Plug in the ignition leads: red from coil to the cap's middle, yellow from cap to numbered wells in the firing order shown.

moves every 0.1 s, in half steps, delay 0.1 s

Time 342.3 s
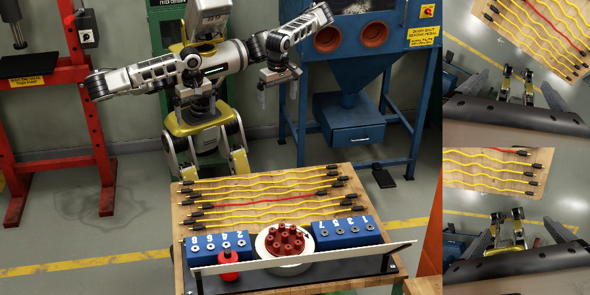C536 R468732619500600500410500455110e398690606 L536727628500600500411500455110e578677686

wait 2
L494502499500500502500
L485502499499500506500
L477502499498498511500e498498502
L469504499497498515500e497494503
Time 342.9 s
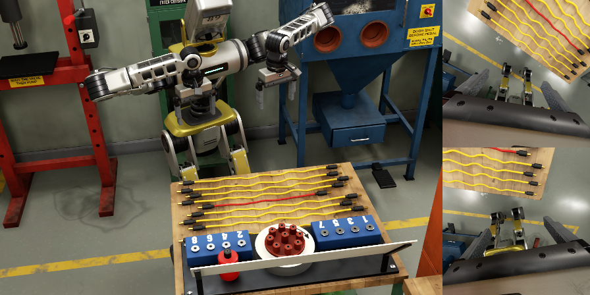C536 R468732619500600500410500455110e398690606 L534727627497600500411497455110e578677686

L458504497498498519500e496494501
L450502497499496525500e498496500
L442500497498494529500e496496501
L436496496497490531500e496494501
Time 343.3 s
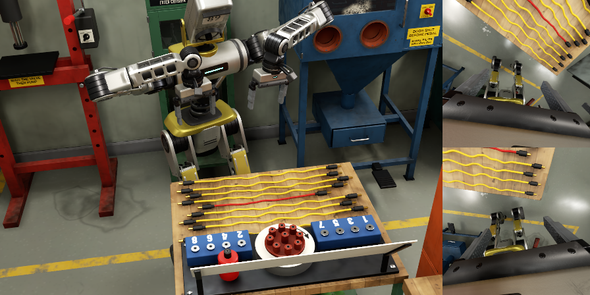C536 R468732619500600500410500455110e398690606 L524727627481598498414482453110e578676686

L429492494498488535500e496494501
L424488491501486539500e496494501
L424482489501482541500e494494501
L425474484500476545500e495492503
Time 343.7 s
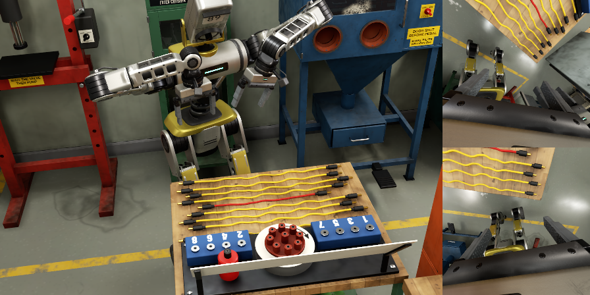C536 R468732619500600500410500455110e398690606 L508726625455589494427460445110e577674686

L427468477500472547500e497492505
L432464470502466547500e494492501
L440460462505460548500e494492501
L453456455507456550500e495492503
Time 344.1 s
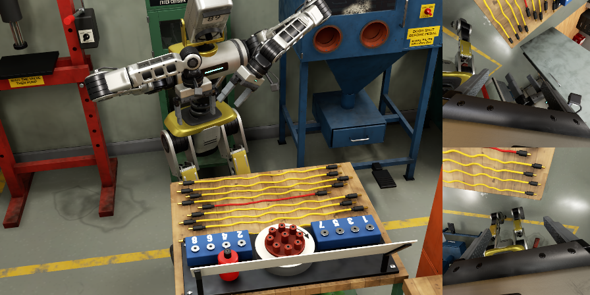C536 R468732619500600500410500455110e398690606 L494719621433572483454442433110e575672687

L469456445509452547500e493492504
L485460436508446545500e493492504
L506468429510438545500e493490504
L528476426514434542500e493490504
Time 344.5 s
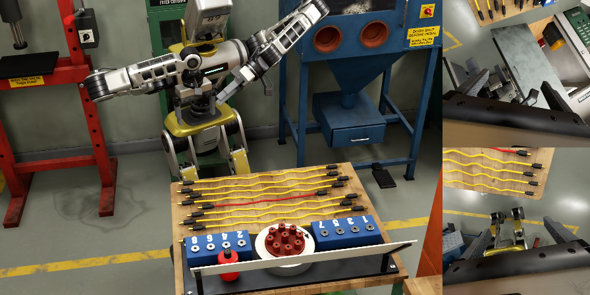C536 R468732619500600500410500455110e398690606 L487709607422544455511440421110e573670687

L547486426517430539500
L560498429524424542500
L566506438531418548500e483486498
L561510453540416561500
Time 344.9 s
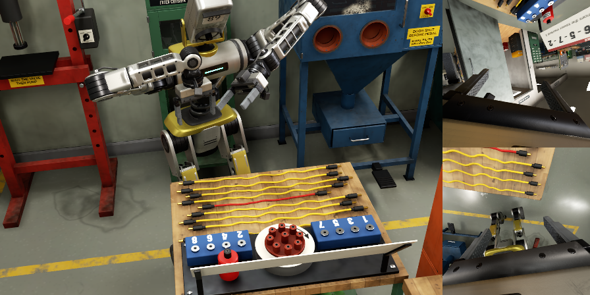C536 R468732619500600500410500455110e398690606 L498707591445532423569465436110e571668688

L546514469545418572500
L529516483544422576500e466484485
L520522496540424575500e462482486
L525526503535422574500e466486485
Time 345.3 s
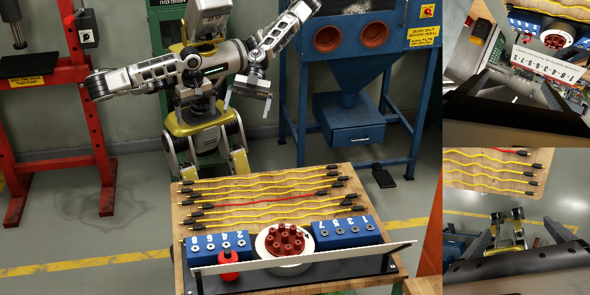C536 R468732619500600500410500455110e398690606 L507711585478540411596526488110e566665685

L545536508534414568500e474494483
L569542517531410555500e483502481
L590546525529412539500e496508482
L598546533530420522500e504514483
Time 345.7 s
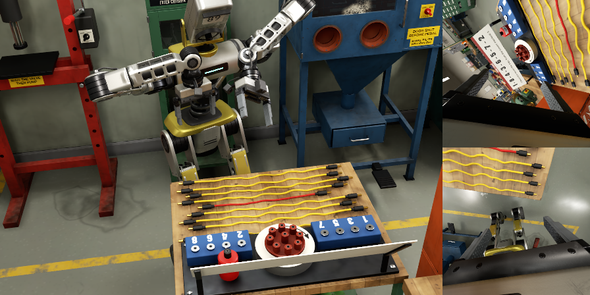C536 R468732619500600500410500455110e398690606 L519719588512558419560561552110e560664682

L596544544531430511500e509516484
L588540554532436505500e511518487
L578534562531442503500e509518488
L564530567533446501500e509518488
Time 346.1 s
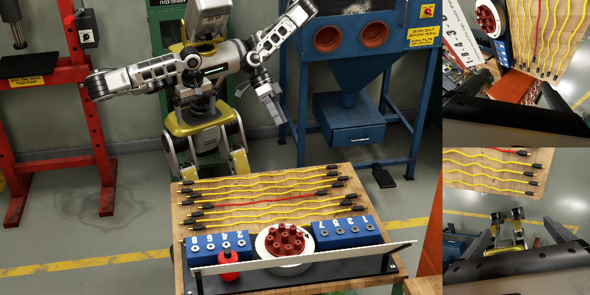C536 R468732619500600500410500455110e398690606 L539728599542576450517548586110e562667678

L552524568533452501500e509516488
L540518567531458499500e508514490
L531512563531464499500e508514490
L523506558529468500500e506514490
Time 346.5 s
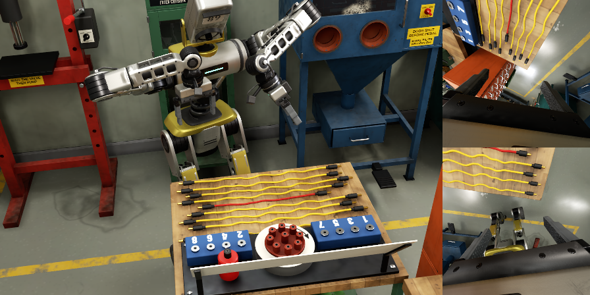C536 R468732619500600500410500455110e398690606 L549733614553584486485526595110e564670676

L518502553526472498500e506512492
L514500546522478499500e505510495
L510498537520482499500e503508495
L507498531516486498500e503506495
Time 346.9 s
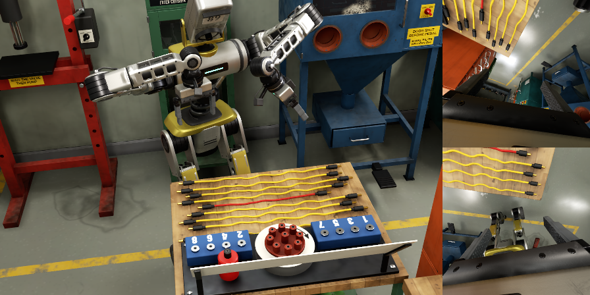C536 R468732619500600500410500455110e398690606 L553733625553584512466508594110e566673675

L503498524512490499500e503506495
L502498516508492500500
L502498508506496499500
hold
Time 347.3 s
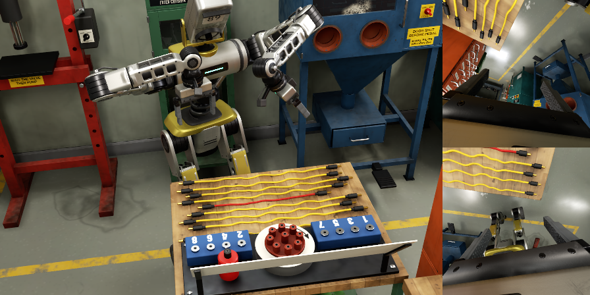C536 R468732619500600500410500455110e398690606 L554733629552582523459500591110e567674674

L500500500500500500500
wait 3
R500500502502500500500
R504502507506502499500
R505502515509506496500
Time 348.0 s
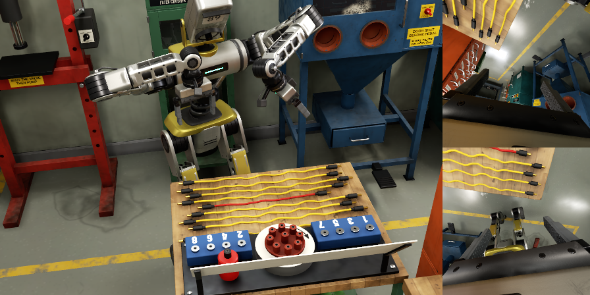C536 R468732620500600501410500455110e398690606 L554733629552582523459500591110e566674674

R509504523515510495500
R511504530521514495500e498502500
R517500537525516494500e496500501
R520498543531520493500e496504501
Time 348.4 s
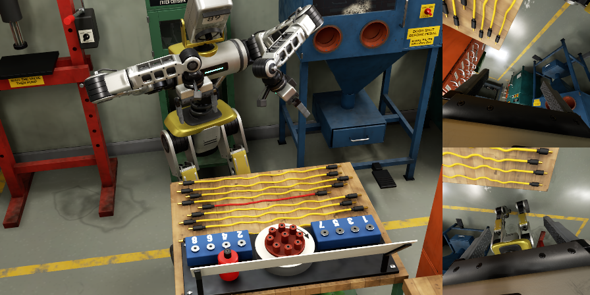C536 R470733624504599512408508463110e398691606 L554733629552582523459500591110e566674674

R523494548537524492500e494508499
R526488553541528493500e491510498
R531478557548532493500e494508499
R535470556554538496500e494512499
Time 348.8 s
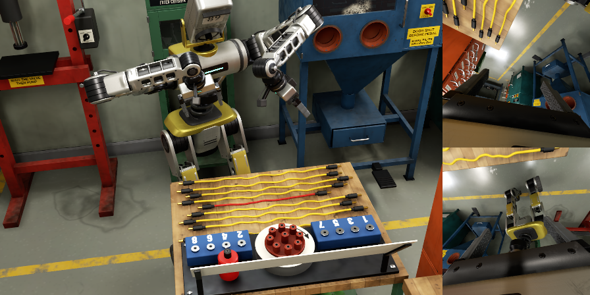C536 R475731635514592536404521484110e397692606 L554732629552582523459500591110e566674674

R540460550559542499500e491514498
R545448545564546502500e491514498
R551438536569548505500e491514498
R554430521576552508500e490514500
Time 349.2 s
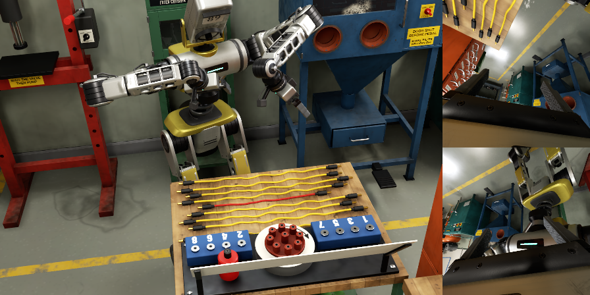C536 R484722646531569565405520524110e395694606 L554732629552582523459500591110e566674674

R558422501581554512500e488514501
R561420480586556517500e490514500
R562422457591556522500e488516501
R560428431596556525500e488518501
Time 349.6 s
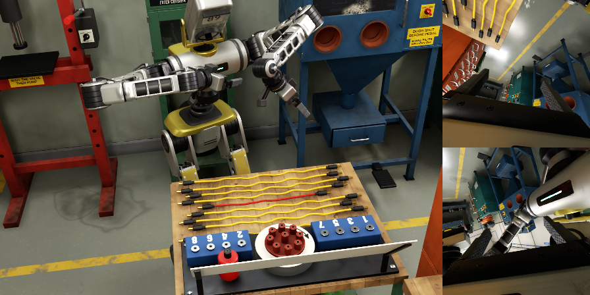C536 R496706647557529577424483562110e393697606 L554733629552582523459500591110e566674674

R557442407603556528500e486518501
R552460386607556531500e486514503
R546484369608556533500e488516503
R541510355608558535500e492516500
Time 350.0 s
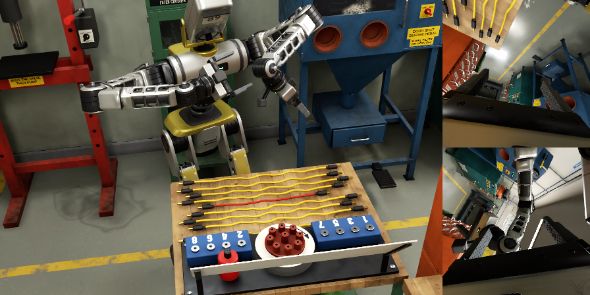C536 R508694631581495558456429555110e391700606 L554732629552582523459500591110e566674674

R537538354600558535500e502506498
R532562368580556537500e511494495
R529572391558554540500
R521574411538550543500e529476491
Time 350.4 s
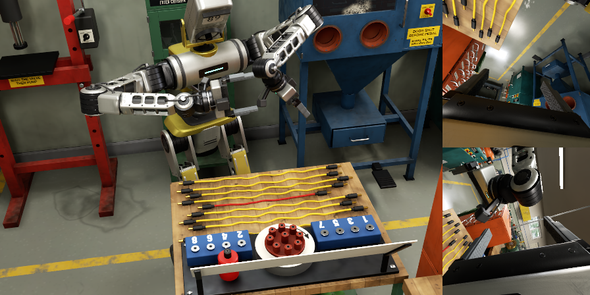C536 R517701597600495505496401490110e391701606 L554733629552582523459500591110e566674674

R510578428525546548500e533470492
R497580439522542550500e534470494
R481578451520540551500
R466576460518540553500
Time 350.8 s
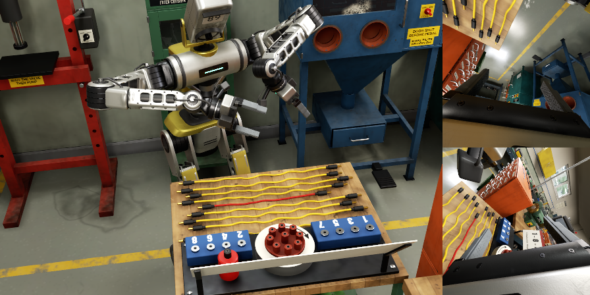C536 R520716581593527476518408466110e398695604 L554733629552582523459500591110e566674674

R455572471516538554500
R445564482516534554500
R437556492516532552500
R431546501514530552500e531476503
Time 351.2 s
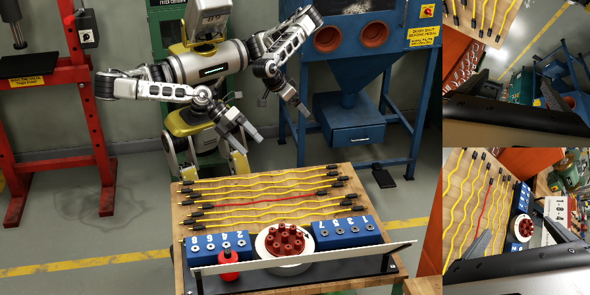C536 R510733573561567459541428444110e406687605 L554733629552582523459500591110e566674674

R426534509512528553500
R425524515511526551500
R424514519513526548500
R427504523513524546500
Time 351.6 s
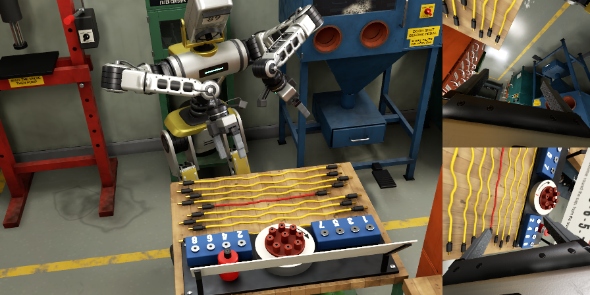C536 R495742575521588457550453428110e412682606 L554733629552582523459500591110e566674674

R432496526510520543500
R436490527509518541500
R443484527508516537500
R449480528508514535500
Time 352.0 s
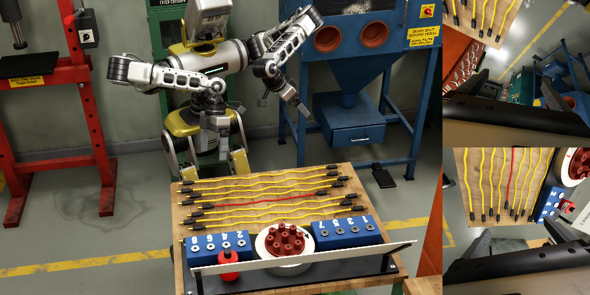C536 R479741580485592464549476416110e417677608 L554733629552582523459500591110e566674674

R454478525507512531500
R462478523506510527500
R468480522505510523500
R473482518504508520500
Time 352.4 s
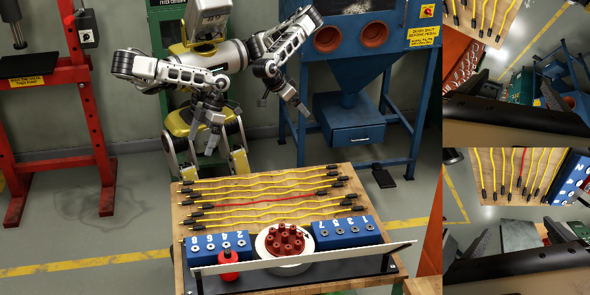C536 R469736586460587471545491411110e421674610 L554733629552582523459500591110e566674674

R480484513504506516500
R486488509502504510500
R491494506501502506500
R495498503501502504500
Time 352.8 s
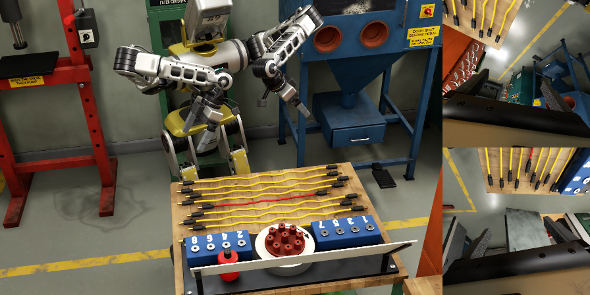C536 R464733589449583476541499409110e422672611 L554733629552582523459500591110e566674674

hold
hold
hold
B500500506
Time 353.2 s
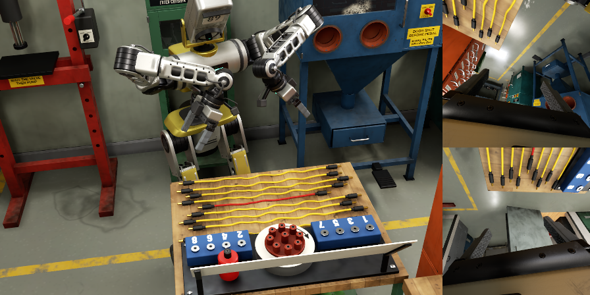C536 R464733590447582477541500409110e423672611 L554733629552582523459500591110e566674674

B500500517
B500500529
R504500501 L502500502 B500500539
B500500549
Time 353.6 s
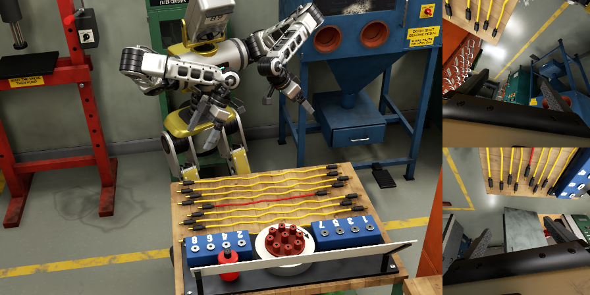C536 R471733589449582473546500411110e427672609 L558733635551582527454500589110e568674679

B500500558
B500500566
L500500502 B500500571
B500500575
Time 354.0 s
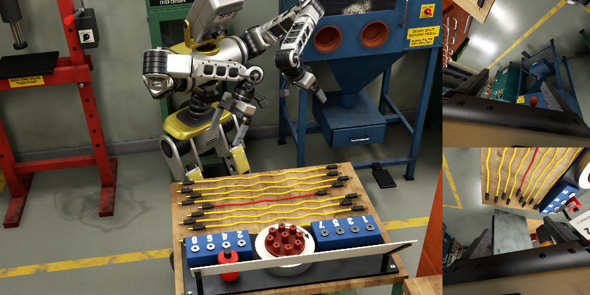C536 R493733591455582464562500421110e445672603 L570733652545582536438500578110e571674696

R500500500500498500500 B500500577
B500500577
L500500500 B500500574
B500500571
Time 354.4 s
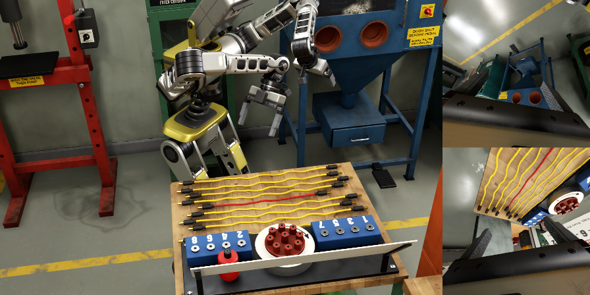C536 R519733600465582455579500439110e469672599 L579733677535582545421500562110e570674720

B500500566
B500500558
B500500549
L500500498 B500500540
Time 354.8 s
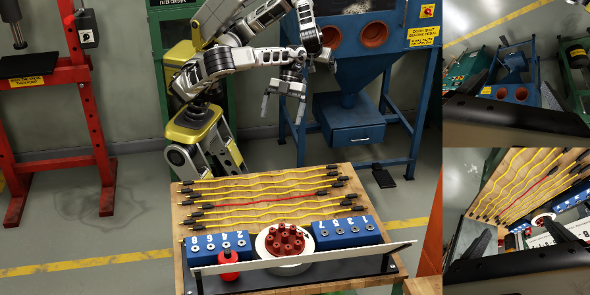C536 R538733611474582449589500455110e490672601 L583733698526582551411500546110e565674739

B500500530
B500500518
R498500498 L500500498 B501500507
R497500497500502500500 B510500502
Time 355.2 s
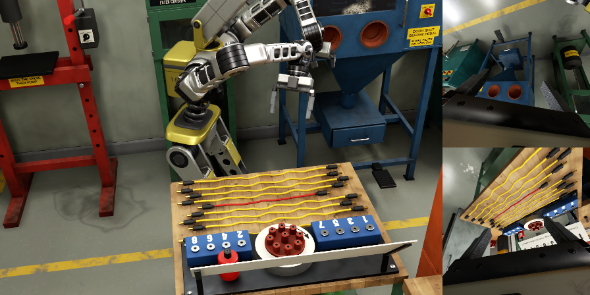C536 R545733616478582447593500462110e500672603 L583733707522582553408500538110e562674748

R500500498 B525500503
B540500507
B550500509
B553501510
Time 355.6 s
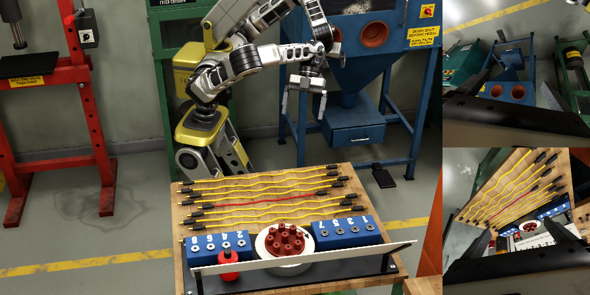C536 R558733613479582447593500463110e510672600 L594733704521582553407500537110e570674746

B550501509
B541500507
B527500505
L496498499 B511500502
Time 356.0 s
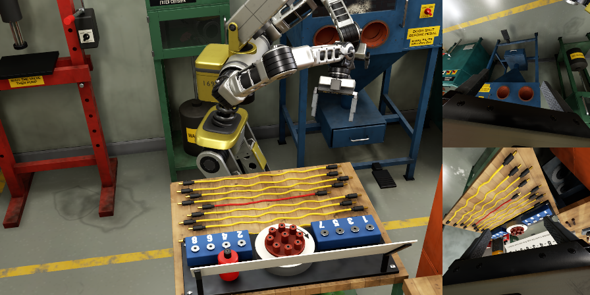C536 R580733608480582446594500465110e534672594 L614733700520582554406500535110e589674741

B501500496
B499500487
B501500478
R502502498 B504500469
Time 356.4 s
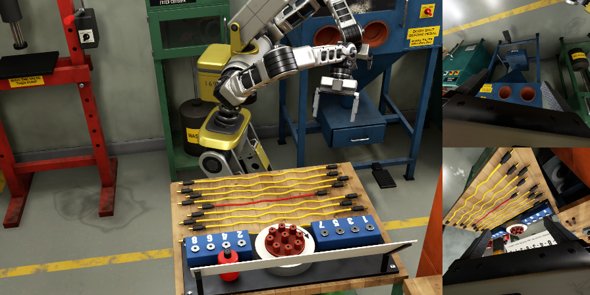C536 R578732606479582446593500463110e535672593 L615733697521582553407500537110e593674739

R500500498 B506500460
L500500498 B507500452
B507500446
L500500498 B508499440
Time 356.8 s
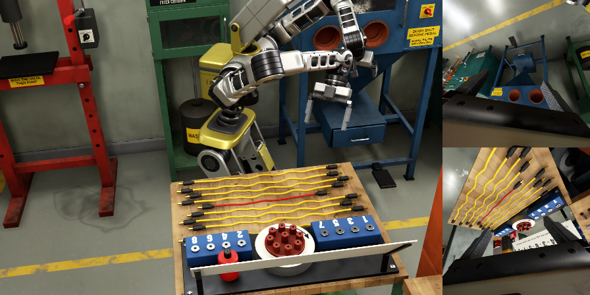C536 R570733598473582449588500453110e525672589 L617733684527582551412500547110e599674727

R498500500 B509499434
B510499428
R500500498 B510500424
B510500422
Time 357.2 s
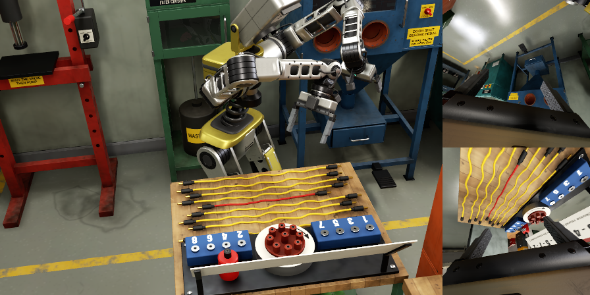C536 R550733583462582457575500434110e507672585 L616733656538582543425500566110e608674705

B510499421
B510499420
B510499420
B510499421
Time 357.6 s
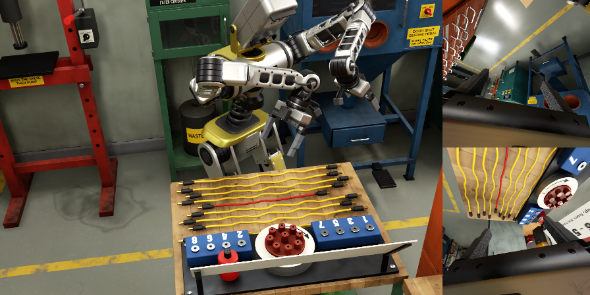C536 R526733573453582467557500418110e485672585 L607733628547582533443500582110e611675678

L500500500 B510499423
B510500427
B509500431
B508499436
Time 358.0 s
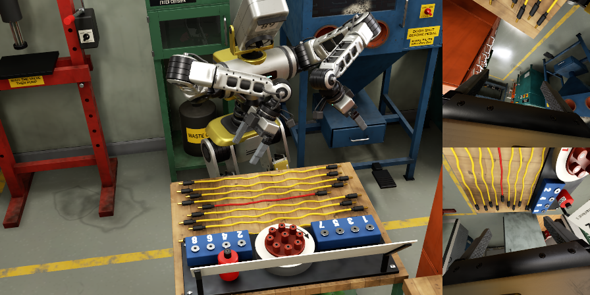C536 R502733569447582479536500407110e464672591 L593733604553582521463500593110e609675651

B507499443
B506500450
B506500457
R502500502 L502500502 B505500465
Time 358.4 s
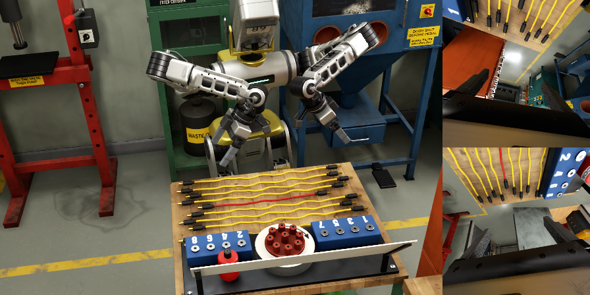C536 R483733570444582488520500402110e449672598 L580733589556582512480500598110e602675632

R502500500 B503500474
B502500483
L503498503 B501500492
R502500500
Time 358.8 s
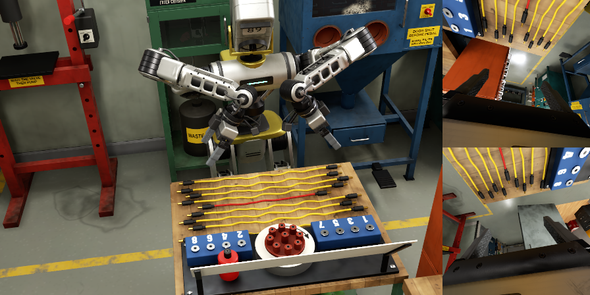C536 R476733571443582492513500401110e443672603 L573733583557582508487500599110e598675623

hold
hold
hold
R498508500500500500460 L498508498500500500460
